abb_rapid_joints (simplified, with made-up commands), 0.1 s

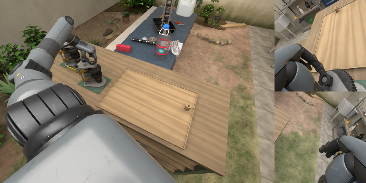R joints 5 136 -28 134 70 -17 63, 487 -380 331, 0 0 -100, 100 0 0, 96, tips 17 -13 122, 29 106 123, 6 107 125, -18 107 121. L joints -10 69 27 62 102 -88 -80, 354 683 209, 1 -2 -100, -73 68 -2, 12, tips 17 -26 124, 25 -63 125, 6 -45 64, -13 -42 57. Torso joints 815. Base. Head 43 54. Camera 104 50 720, 43 40 -81, 68 -73 0
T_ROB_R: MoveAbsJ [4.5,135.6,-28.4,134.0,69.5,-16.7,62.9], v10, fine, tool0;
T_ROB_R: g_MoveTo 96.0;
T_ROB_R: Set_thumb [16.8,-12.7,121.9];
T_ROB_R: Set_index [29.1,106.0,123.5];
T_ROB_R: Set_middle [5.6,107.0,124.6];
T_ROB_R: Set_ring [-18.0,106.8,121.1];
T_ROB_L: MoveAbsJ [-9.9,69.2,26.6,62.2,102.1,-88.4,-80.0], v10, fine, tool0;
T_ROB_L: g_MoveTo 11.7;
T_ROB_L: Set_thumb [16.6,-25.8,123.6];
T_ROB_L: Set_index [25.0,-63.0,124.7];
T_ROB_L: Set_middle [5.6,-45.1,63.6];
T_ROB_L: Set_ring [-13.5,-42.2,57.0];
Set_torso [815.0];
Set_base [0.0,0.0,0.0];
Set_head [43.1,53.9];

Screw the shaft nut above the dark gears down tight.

T_ROB_R: MoveAbsJ [4.6,135.7,-28.5,134.1,69.5,-16.7,62.9], v10, fine, tool0;
T_ROB_L: MoveAbsJ [-9.9,69.2,26.7,62.2,102.0,-88.4,-79.8], v10, fine, tool0;
T_ROB_L: g_MoveTo 12.6;
T_ROB_L: Set_thumb [16.6,-24.7,123.6];
T_ROB_L: Set_index [25.0,-64.0,124.7];
T_ROB_L: Set_middle [5.6,-45.1,64.7];
T_ROB_L: Set_ring [-13.3,-41.8,57.3];
